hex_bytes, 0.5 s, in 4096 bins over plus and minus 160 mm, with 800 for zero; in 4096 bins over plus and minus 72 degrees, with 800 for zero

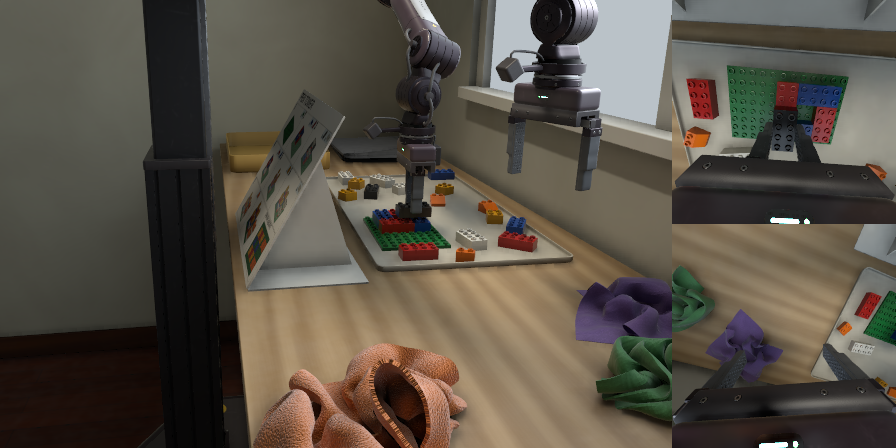R 298 199 908, 0 100 0, -54 0 84, 110. L 150 331 1222, 0 100 0, -14 0 99, 30. Base. Camera 394, 0 29 96, 100 -1 0

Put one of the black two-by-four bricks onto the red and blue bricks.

800800800800800800000801808878800800800FFF800800800
